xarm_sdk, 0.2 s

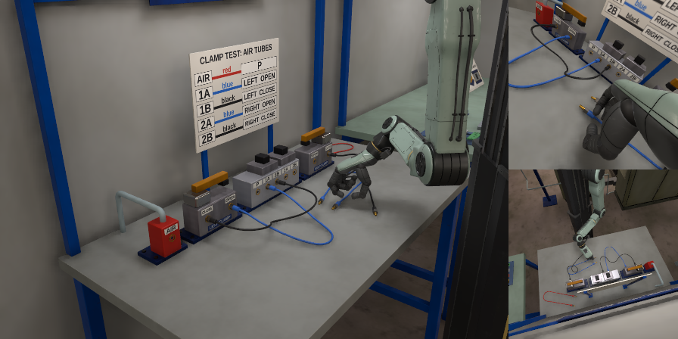R 240 -255 31, 5 14 -99, 95 -33 0, 10, tips 22 35 128, 23 77 131, 8 53 90, -13 48 80. Base. Camera 407 1104 689, 9 -92 -38, -100 -8 -2
arm.set_servo_cartesian([240.4, -254.8, 31.4, 180.0, -8.3, 71.0])
arm.set_gripper_position(76)
arm.move_thumb(22.0, 35.5, 128.5)
arm.move_index(23.5, 76.9, 130.7)
arm.move_middle(8.3, 52.7, 89.7)
arm.move_ring(-13.5, 48.4, 79.9)
base.move(0.0, 0.0, 0.0)

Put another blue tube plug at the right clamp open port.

arm.set_servo_cartesian([252.9, -262.7, 34.4, 179.9, -8.4, 71.0])
arm.set_gripper_position(73)
arm.move_thumb(22.0, 36.5, 128.5)
arm.move_index(23.0, 76.7, 130.6)
arm.move_middle(8.3, 52.7, 89.8)
arm.move_ring(-13.5, 48.4, 80.2)
